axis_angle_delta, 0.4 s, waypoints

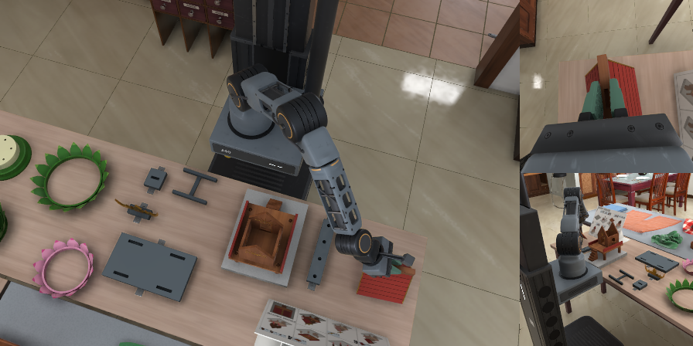R 409 529 843, -7 71 -70, 100 10 0, 14. Base. Camera 824 280 2065, -42 -14 -90, -31 95 0

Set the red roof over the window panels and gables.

position: 0.8 -4.3 11.6; rotation: 0.36 -0.25 -0.90 17.5; gripper: 0.0
base: 0.0 0.0 0.0
